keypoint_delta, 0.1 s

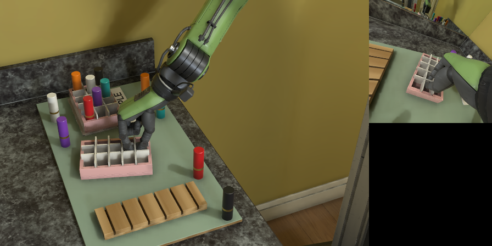R -102 768 915, -4 98 -18, -100 -4 0, 0, tips 16 38 124, 16 57 125, 6 44 66, -10 42 59. Base. Camera 814, 0 61 79, 100 0 0

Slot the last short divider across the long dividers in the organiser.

R500500500506500499494499499t500493500i499504500m500499504r500499504 B500500500
